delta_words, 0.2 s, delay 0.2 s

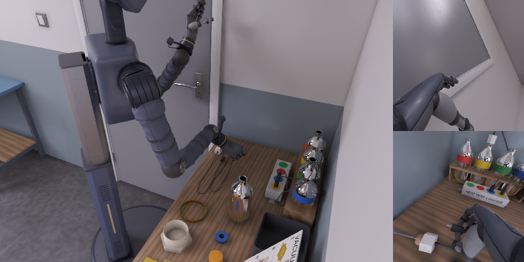R 197 953 1164, 18 91 38, 90 1 -43, 4, tips 17 32 107, 18 59 107, 6 44 64, -10 41 57, -22 41 52. L 38 293 1315, 77 -64 -4, 34 47 -82, 96, tips 15 12 123, 21 -106 124, 4 -106 125, -13 -107 122, -28 -104 102. Base. Camera 987, 0 57 82, 100 0 0

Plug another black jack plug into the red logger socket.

R right 13 up 24 near 11 tipnear 11 ccw 6 tipright 2 close 4t501508496i501493497m500501498r499503499l500500500 L right 0 B500500500
